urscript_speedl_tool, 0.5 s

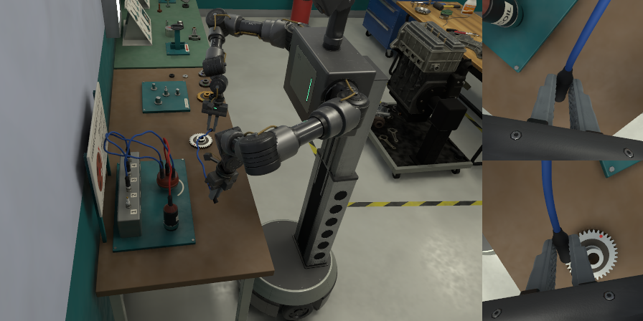R -43 1108 1484, -11 97 -23, -99 -10 4, 16. L -8 1088 1048, -24 97 3, 76 17 63, 16. Base. Camera 1251, 5 66 75, 100 -8 0

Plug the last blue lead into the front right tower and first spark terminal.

speedl(in_tool([0.250, 0.116, 0.011, -0.11, 0.88, 0.30]), a=5) # right
rq_move(255) # right
speedl(in_tool([0.028, -0.263, -0.050, 0.16, 0.82, -0.45]), a=5) # left
rq_move(255) # left
set_base([0.000, 0.000, 0.000])
